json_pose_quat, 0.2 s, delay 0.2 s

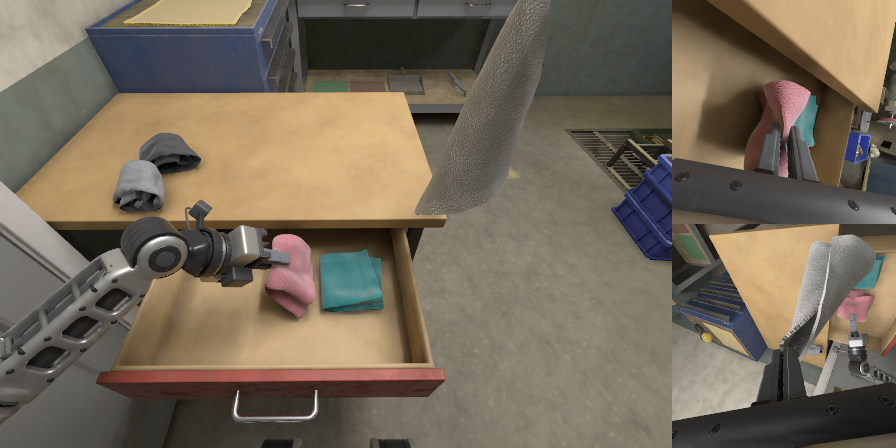R 463 -204 1188, 49 51 -70, -82 -1 -58, 3. L 419 101 785, 39 -58 -72, 2 -78 63, 10. Base. Head 0 49. Camera 118 0 1229, 66 0 -75, 0 -100 0
{"right": {"position": [0.463, -0.204, 1.188], "rotation": [0.383, -0.709, 0.591, -0.027], "gripper": 0.003}, "left": {"position": [0.419, 0.101, 0.785], "rotation": [0.327, 0.924, 0.073, 0.183], "gripper": 0.010}, "base": [0.000, 0.000, 0.000], "head": [-0.001, 0.851]}

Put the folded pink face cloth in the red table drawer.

{"right": {"position": [0.463, -0.204, 1.187], "rotation": [0.383, -0.710, 0.591, -0.026], "gripper": 0.000}, "left": {"position": [0.421, 0.125, 0.770], "rotation": [0.331, 0.923, 0.073, 0.183], "gripper": 0.006}, "head": [-0.003, 0.853]}
